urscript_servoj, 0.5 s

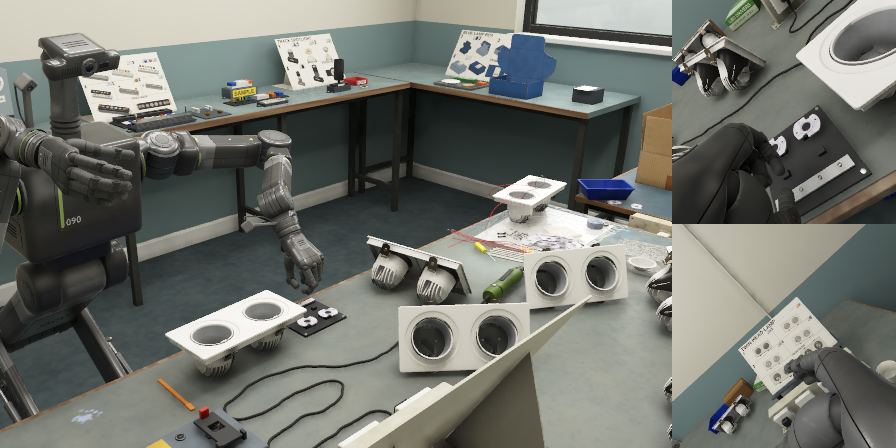R joints 76 29 -14 121 40 -94 109, 530 -152 1241, 56 80 -21, 81 -58 -4, 96, tips 15 -12 123, 21 106 124, 4 106 125, -13 107 122, -28 104 102. L joints 67 78 -73 123 49 -57 52, 453 319 806, 0 0 -100, -100 7 0, 5, tips 17 -32 106, 18 -62 108, 7 -43 74, -10 -40 66, -22 -39 59. Torso joints 210. Base. Camera 1499 -721 1572, -62 69 -37, 74 67 1
servoj([1.3220, 0.4974, -0.2466, 2.1196, 0.7028, -1.6469, 1.9093]) # right
rq_move(0) # right
set_thumb([0.015, -0.012, 0.123]) # right
set_index([0.021, 0.106, 0.124]) # right
set_middle([0.004, 0.106, 0.125]) # right
set_ring([-0.013, 0.107, 0.122]) # right
set_little([-0.028, 0.104, 0.102]) # right
servoj([1.1631, 1.3596, -1.2742, 2.1540, 0.8558, -0.9914, 0.9067]) # left
rq_move(241) # left
set_thumb([0.017, -0.032, 0.106]) # left
set_index([0.018, -0.062, 0.108]) # left
set_middle([0.007, -0.043, 0.074]) # left
set_ring([-0.010, -0.040, 0.066]) # left
set_little([-0.022, -0.039, 0.059]) # left
set_torso([0.210])
set_base([0.000, 0.000, 0.0000])

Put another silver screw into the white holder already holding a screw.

servoj([1.1140, 1.3400, -1.2945, 2.1291, 0.7875, -0.9492, 0.9389]) # left
rq_move(240) # left
set_index([0.017, -0.063, 0.107]) # left
set_middle([0.006, -0.043, 0.074]) # left
set_little([-0.021, -0.039, 0.059]) # left
set_base([0.000, 0.000, 0.0001])
